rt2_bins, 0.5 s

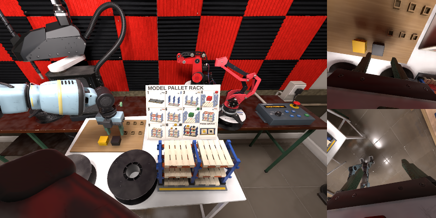R 338 -409 313, 0 -1 -100, 0 -100 1, 110. L 443 443 96, -2 -1 -100, 41 -91 0, 56. Base. Head 27 40. Camera 176 39 601, 68 35 -64, 45 -89 0

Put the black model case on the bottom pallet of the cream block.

0 128 128 128 128 128 128 0 125 137 104 128 128 135 124 128 128 128 128 128
